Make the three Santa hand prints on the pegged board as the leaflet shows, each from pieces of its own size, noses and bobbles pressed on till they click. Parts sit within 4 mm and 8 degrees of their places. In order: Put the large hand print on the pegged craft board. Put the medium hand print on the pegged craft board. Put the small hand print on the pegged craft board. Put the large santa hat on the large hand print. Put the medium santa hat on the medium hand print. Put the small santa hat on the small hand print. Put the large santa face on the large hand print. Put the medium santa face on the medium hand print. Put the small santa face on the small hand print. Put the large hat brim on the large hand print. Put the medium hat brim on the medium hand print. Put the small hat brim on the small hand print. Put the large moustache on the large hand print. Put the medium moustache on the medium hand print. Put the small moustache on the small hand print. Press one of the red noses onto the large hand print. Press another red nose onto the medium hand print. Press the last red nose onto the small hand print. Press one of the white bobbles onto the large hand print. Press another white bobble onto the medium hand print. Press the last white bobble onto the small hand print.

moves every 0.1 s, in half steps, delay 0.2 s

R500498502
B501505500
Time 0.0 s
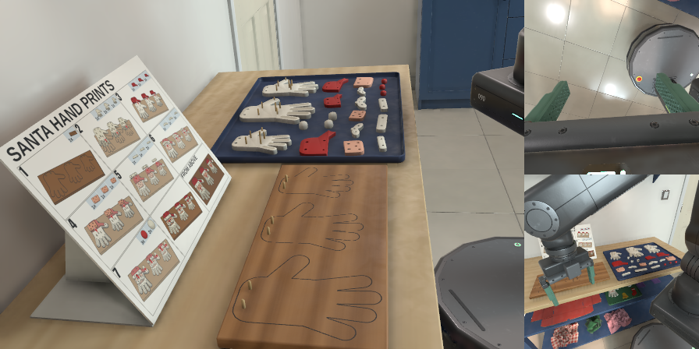C527 R608563421500600500479500598110e638454493

B503517500
B506533500
B509546500
B510551500
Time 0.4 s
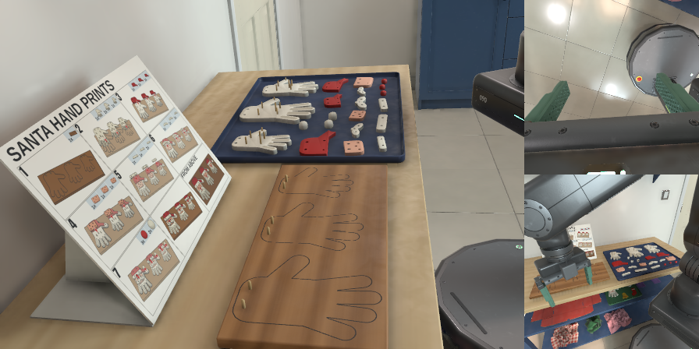C527 R608562417500600500479500598110e638454490

B510548500
B508538500
R499498506 B505523500
hold
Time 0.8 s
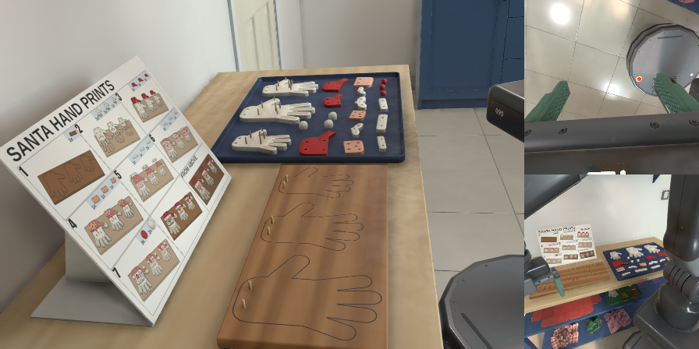C527 R608563395500600500479500598110e639454469

hold
hold
hold
hold
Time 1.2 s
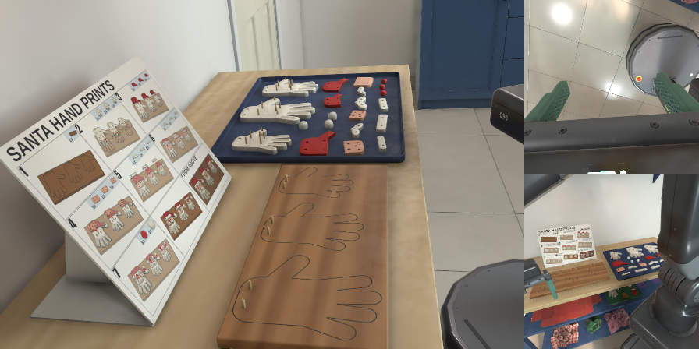C527 R608563392500600500479500598110e639454463

hold
hold
R492502515500500500496
R482508532500502500500
R466512554500504500500
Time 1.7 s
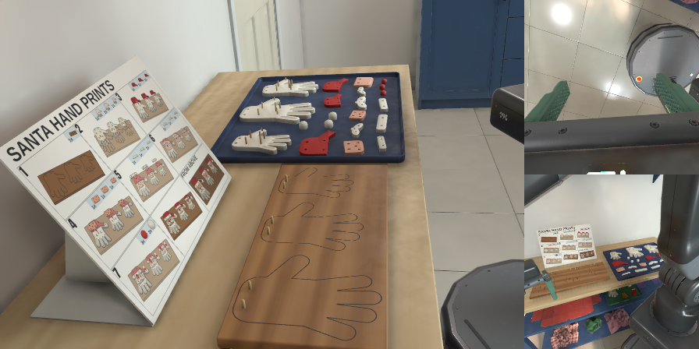C527 R608563392500600500479500598110e639454463

R454516572500504500500
R447520585500506500496
R446522589500506500500
R444522593500506500496
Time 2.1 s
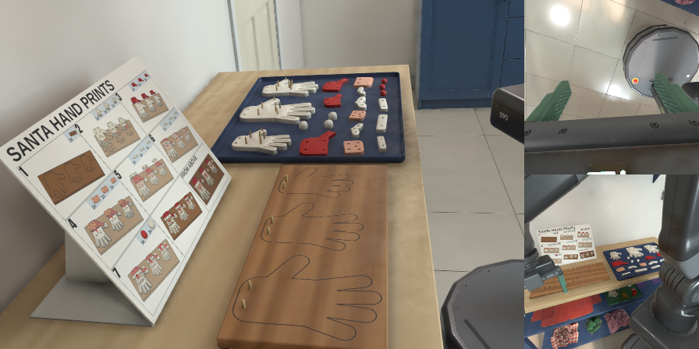C527 R601566402500600500481500598106e637452468

R442522593500506502500
R442522593500506502500
R444522591500506502500
R444522591500506502500
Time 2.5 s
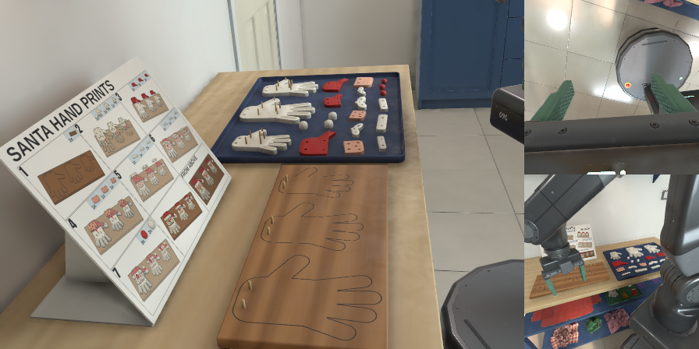C527 R589571422501600500486500599098e634451475

R442524593502506500500
R442524593502506500500
R442522591502506502500
R442522591502506502500
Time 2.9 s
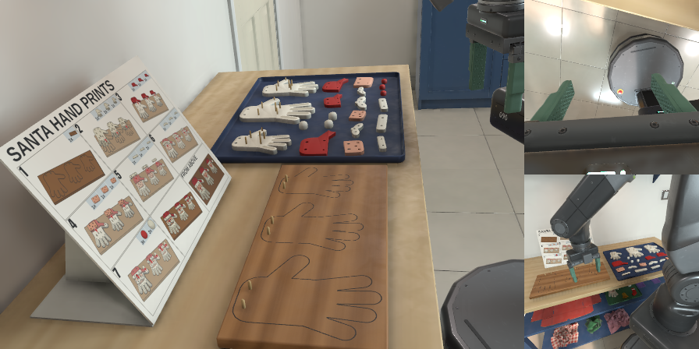C527 R577576441501600499490501600098e630451479

R442524593500506502500
R442524593500506502500
R444522591502506502500
R442522591502506500500
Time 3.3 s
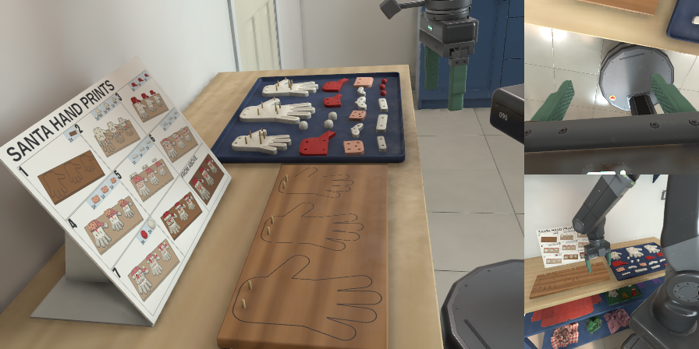C527 R565581461501600499495501600098e622452481

R442524591502506500500
R442524591502506502500
R442522591502506502500
R442522593502506502500
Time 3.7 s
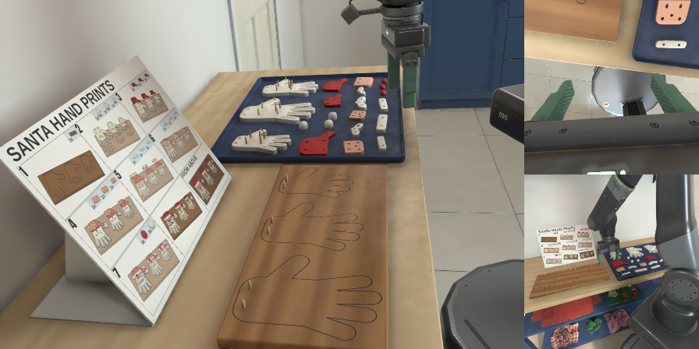C527 R553586481501600499499501600098e610455485

R442524591500506502500
R442524591500506500500
R442522591502506500500
R442522591502506502500
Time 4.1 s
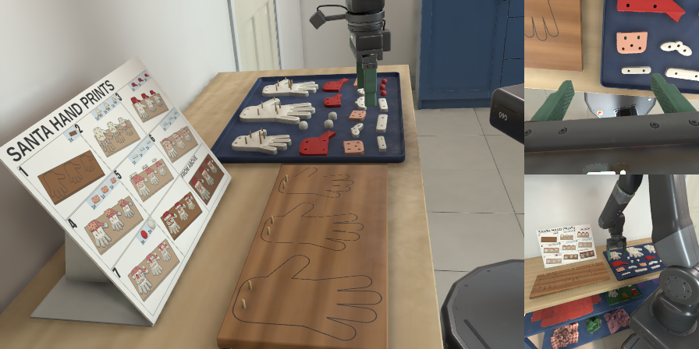C527 R541591501500600499504501600098e597460491

R444522591502508502500
R444522591
R444522591502506500500
R444522591500506500500
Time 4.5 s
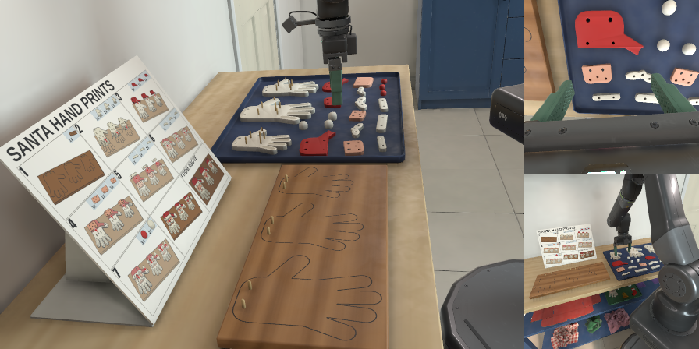C527 R528596521500600499509501600098e585467501

R444522589500506502500
R446522589502506502500
R446522589502506502500
R446522589500506502500
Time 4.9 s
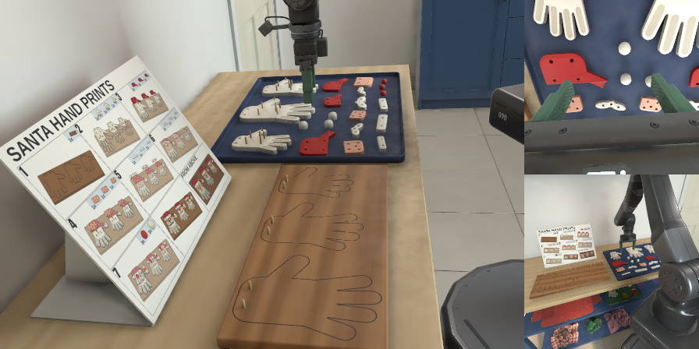C527 R516601540501600499513501599098e574476512

R448522587500508500500
R451524580
R458524569502504502500
R471524548502504502500
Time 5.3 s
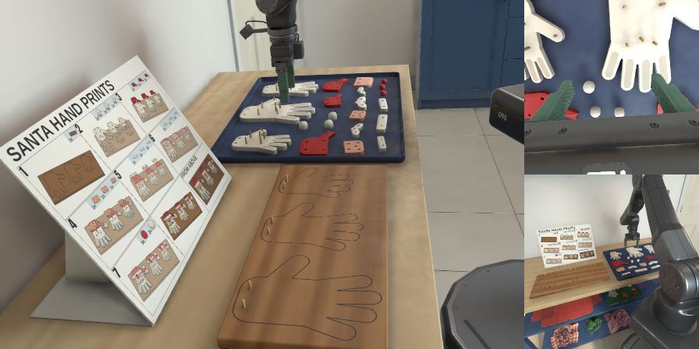C527 R505606558500600499517501598098e565489523

R483520528
R493512511
R498502502
hold
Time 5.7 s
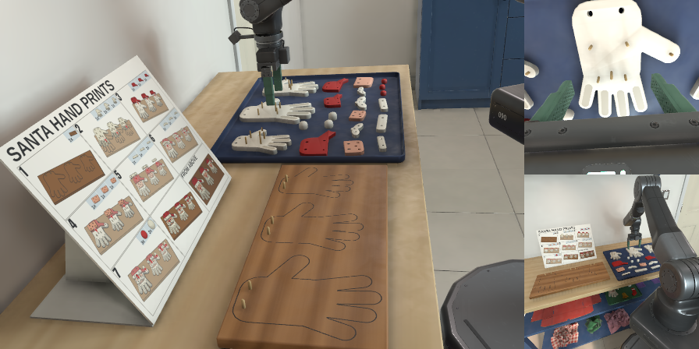C527 R497612571501600500521500598098e560499530

hold
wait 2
R504496498
hold
R504496498
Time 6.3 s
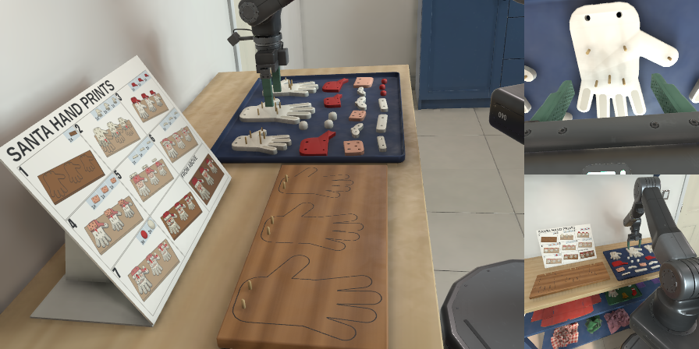C527 R496613572500600500521500598098e559500530

hold
hold
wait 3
R498510498
R494522497
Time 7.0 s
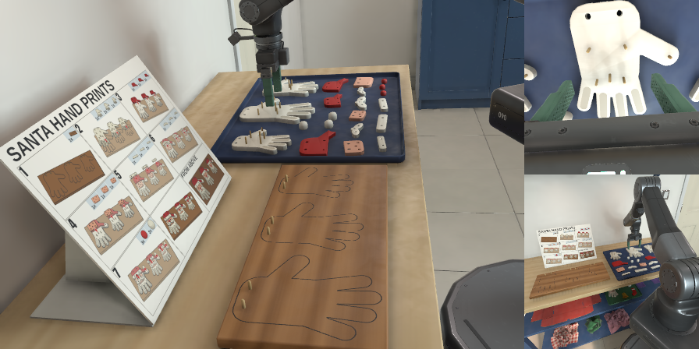C527 R497613572500600500521500598098e559499530

R494534497
R498538498
R500536498
R502528498
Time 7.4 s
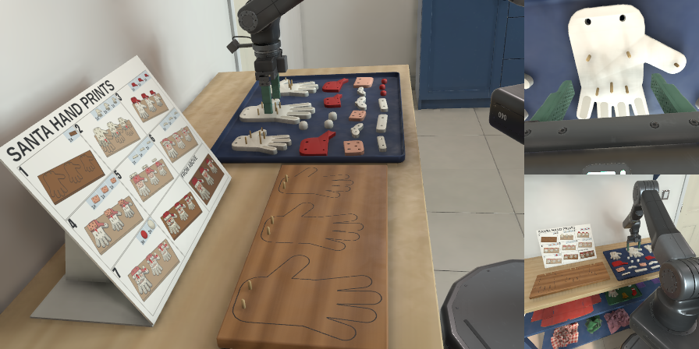C527 R495618571500600500521500598098e557503531

R502514498
hold
hold
R502498500500500502495
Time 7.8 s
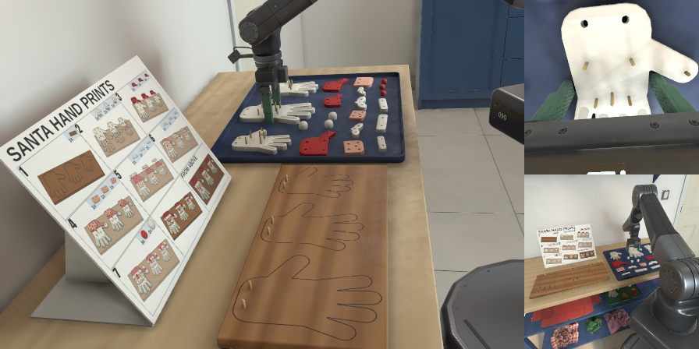C527 R495624571500600500521500598098e555507531

hold
hold
hold
R502498498500500500495
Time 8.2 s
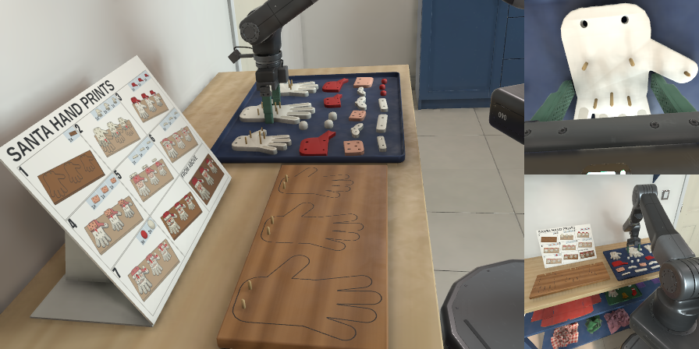C527 R495624571500600500521500598095e556507531

hold
R502498500500500500495
hold
hold
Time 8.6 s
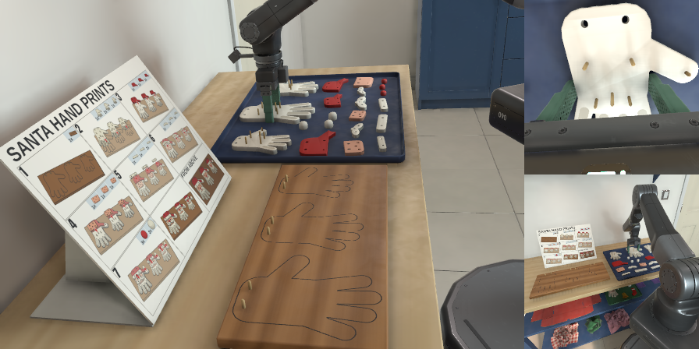C527 R495624571500600500520500598088e556507531

hold
R502482498
R503466494
R503452471
R504452443
R505462417
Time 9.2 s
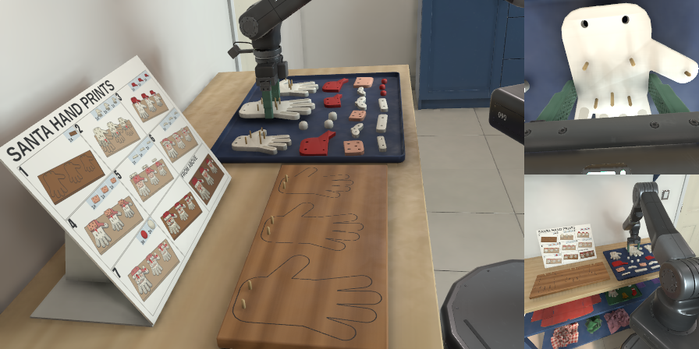C527 R495621571500600500521500598088e557504531

R505476401
R504484395
R506488393
R505490391
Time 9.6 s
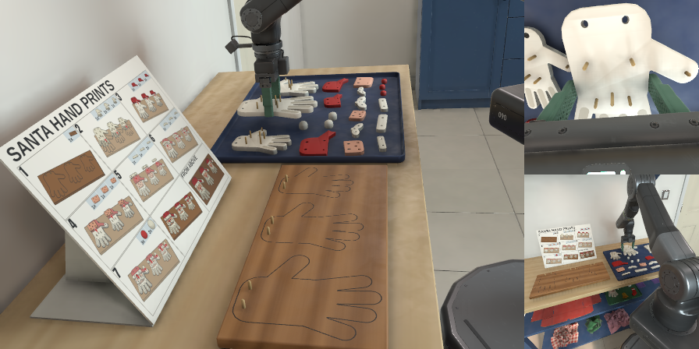C527 R496613555500600500521500598088e559495521

R505490391
R505492391
R506494393
R506496393
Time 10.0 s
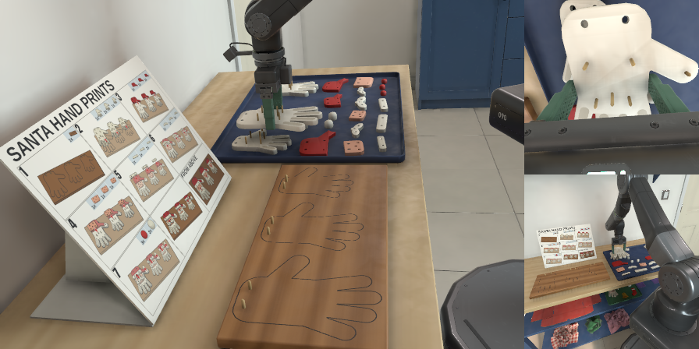C527 R496612531500600500521500598088e561490507

R505496391
R505496391
R505496391
R506496393
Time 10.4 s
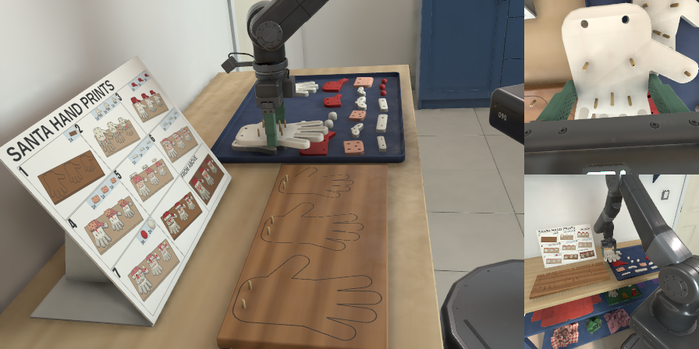C527 R497611505500600500521500598088e562487494

R506496393
R506496393
R506498393
R506498393
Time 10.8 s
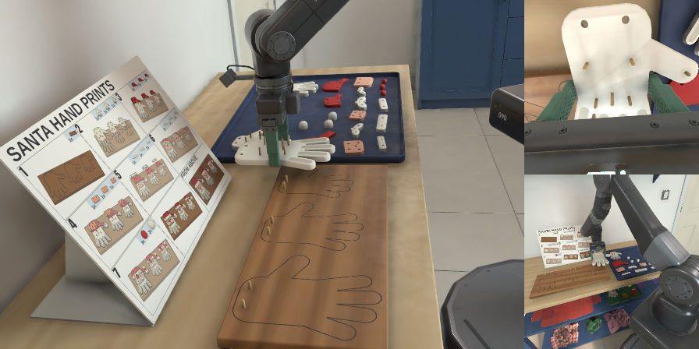C527 R498611481500600500521500598088e564487481

R506496393
R506496393
R506496393
R504498393
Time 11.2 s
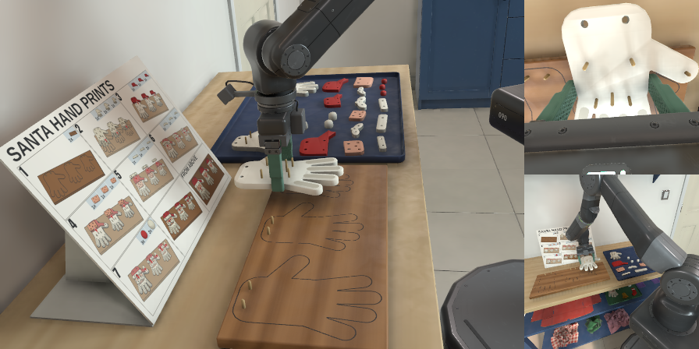C527 R499611458500600500521500598088e566489468

R504496393
R506496393
R506496395
R504496395
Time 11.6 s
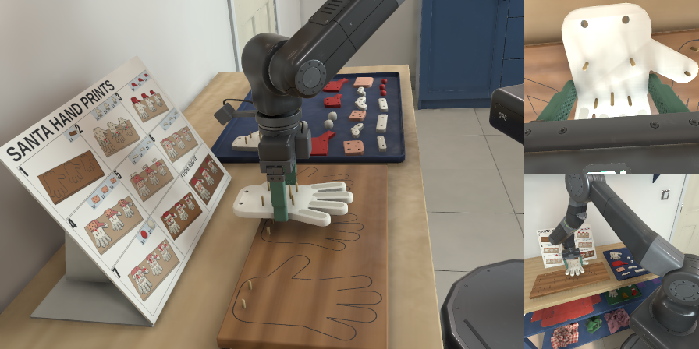C527 R499611434500600500521500598088e568493456

R504498395
R506498395
R506498397
R505500403
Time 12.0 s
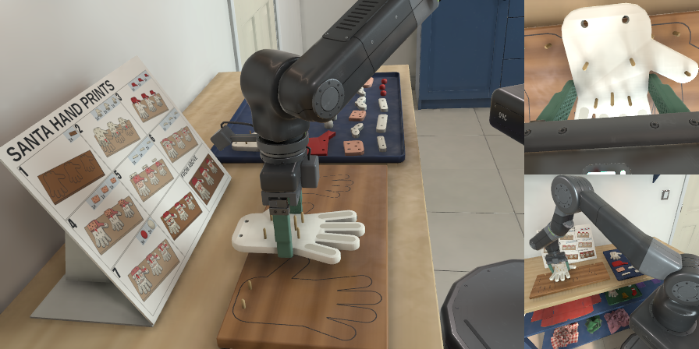C527 R500611414500600500521500598088e570500444

R505504417
R503508441
R502510466
R500506486
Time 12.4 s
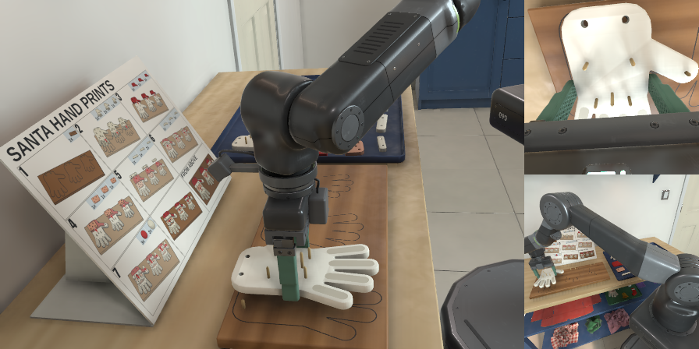C527 R501612391500600500520500598088e572510433

hold
hold
hold
hold
hold
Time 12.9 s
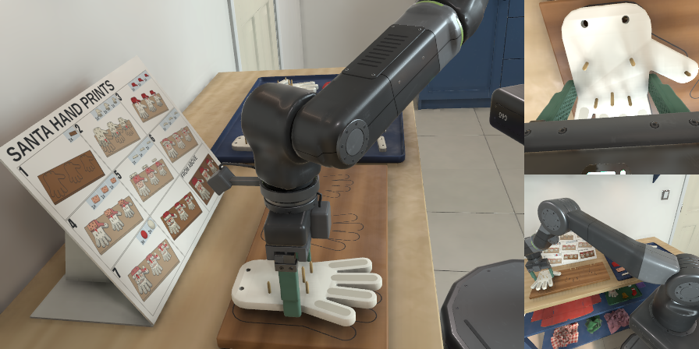C527 R501614387500600500521500598088e572514430

R500496504
hold
R500496504
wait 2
R500502504
R501508506
R501514506
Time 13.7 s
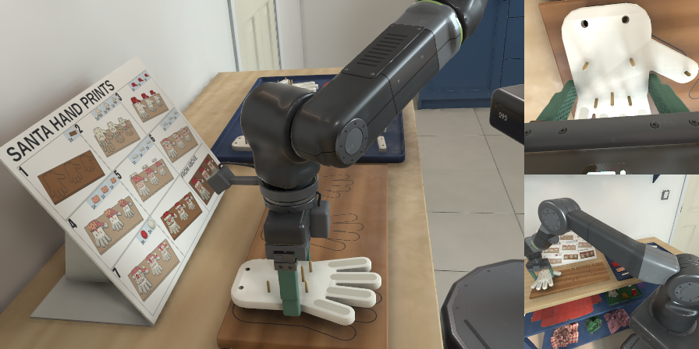C527 R500614388500600500520500598088e572513431

R502514504
R502516502
R502514502
R502508502
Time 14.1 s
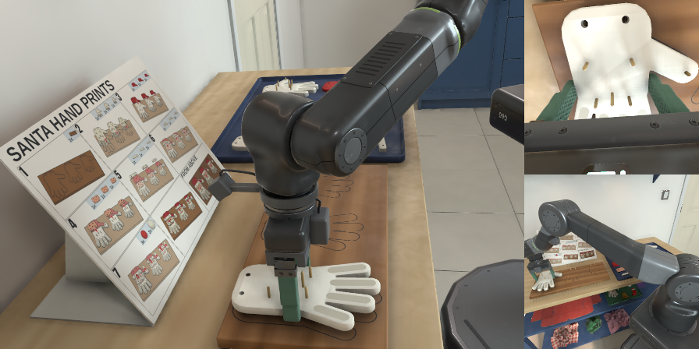C527 R500617388500600500520500598088e571515430

hold
hold
R500498502500500500512
hold
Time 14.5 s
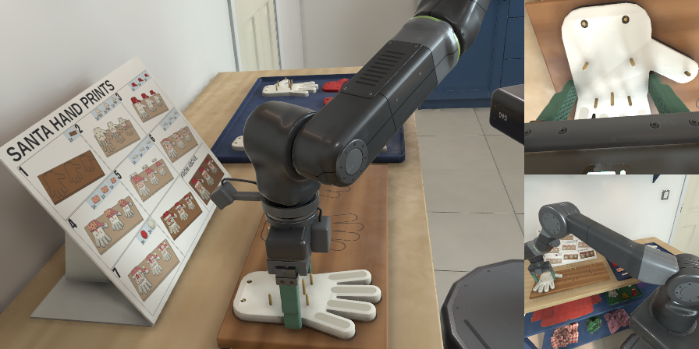C527 R500619388500600500520500598088e571516430

hold
hold
R502494502
R502482502
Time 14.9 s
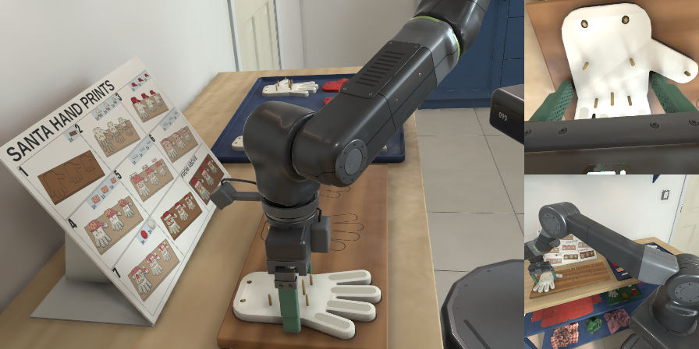C527 R500619388500600500520500598100e571517430

R502464502
R500446504
R501438512500500500495
R503446540
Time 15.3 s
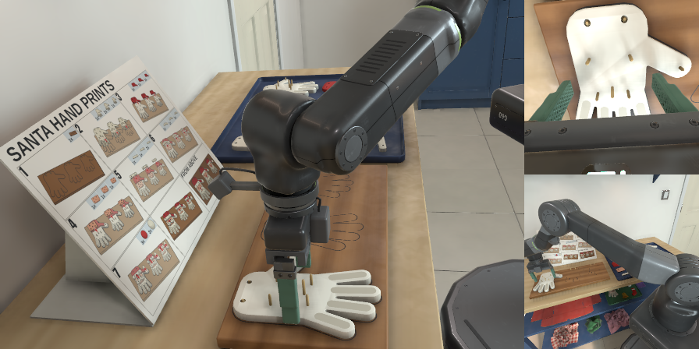C527 R500614388500600500520500598100e572514430

R505464574
R503482598
R504494606500500498495
R505500610
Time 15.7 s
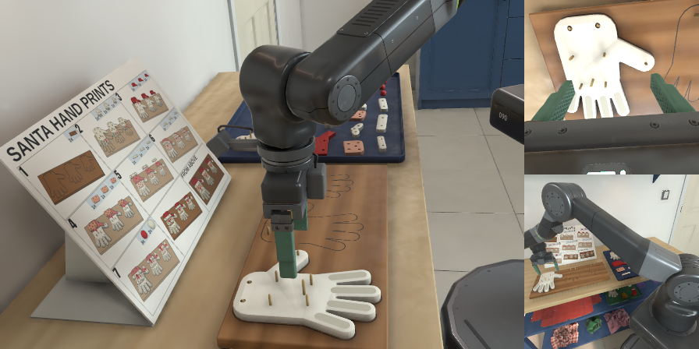C527 R501605399499600500520500598095e573504436

R503500612500498500495
R503500614
R505502614500498500495
R505502612
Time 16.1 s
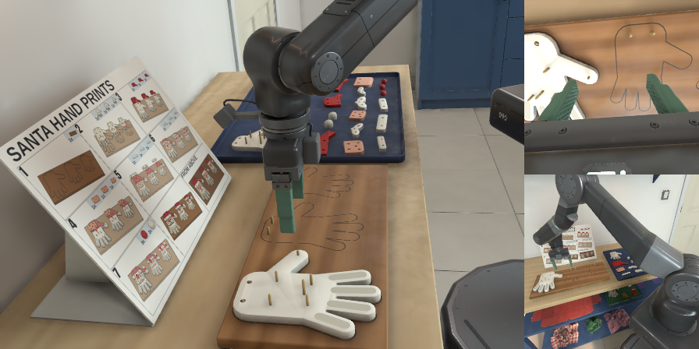C527 R501605423500600499520501598086e572494448

R503500612502500500500
R503502612502500500500
R505502612
R505502612
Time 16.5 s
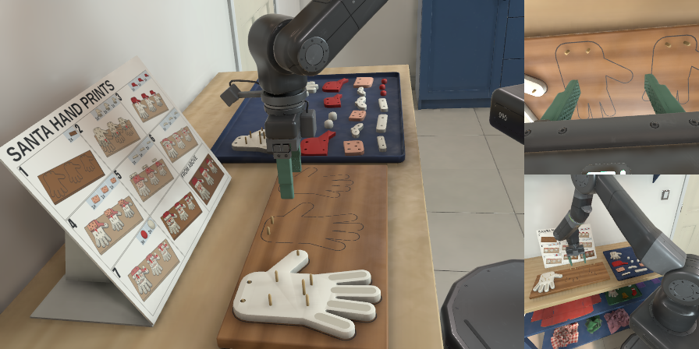C527 R502606447500600499519500598081e571487460

R505500612500498500500
R505502612
R503502610
R503500610
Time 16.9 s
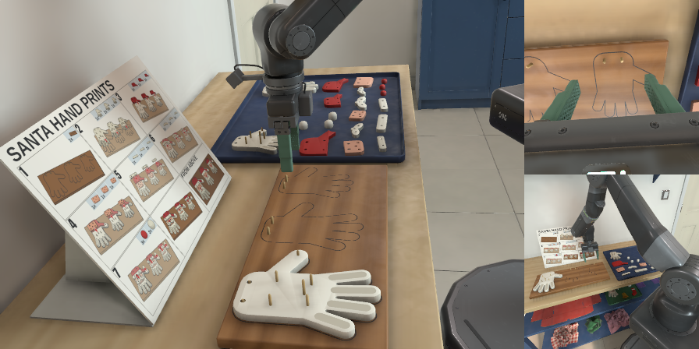C527 R503606471500600499518501598081e569483473

R505500612
R505502612502498500500
R505502610
R505502610
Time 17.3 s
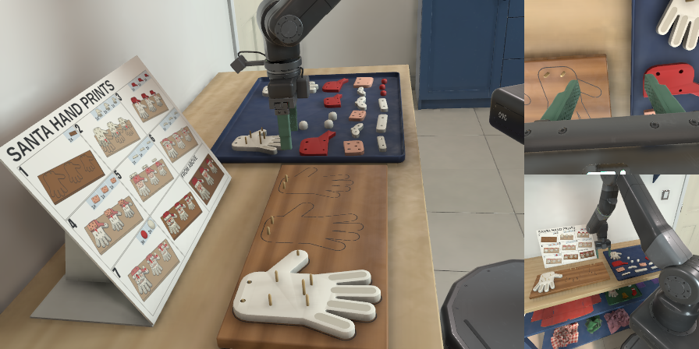C527 R503607492500600499518501598081e568482486

R505502610
R503502610
R503500610500498502500
R505502610
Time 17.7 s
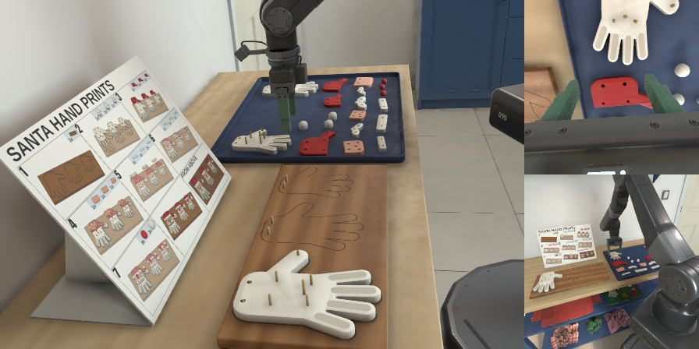C527 R504608520500600499517501599081e566483499

R505502610
R504502608
R504500608502498500500
R505500610
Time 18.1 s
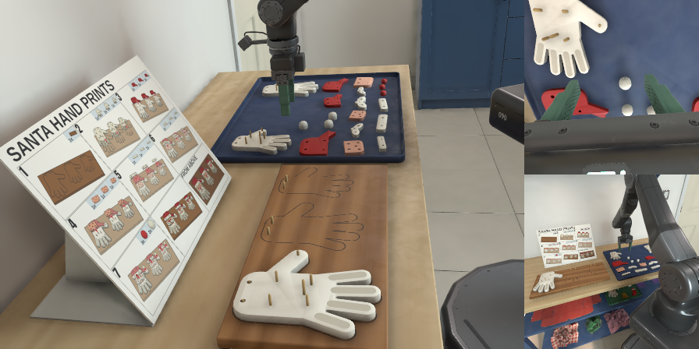C527 R505609544500600499516501599081e565485513

R505502610
R504502608
R504500608
R505500610
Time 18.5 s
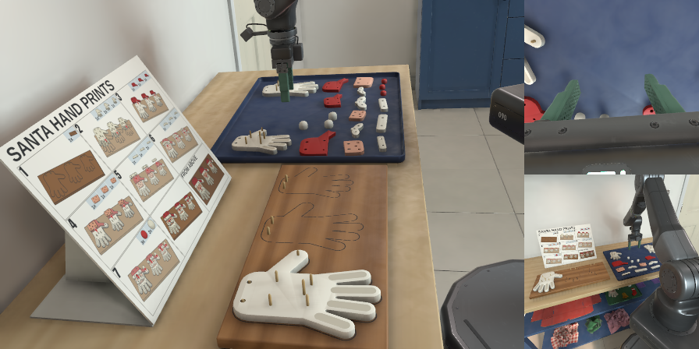C527 R505609568500600499515501599081e565491527

R505502610502498500500
R504502608
R504502606
R506504600
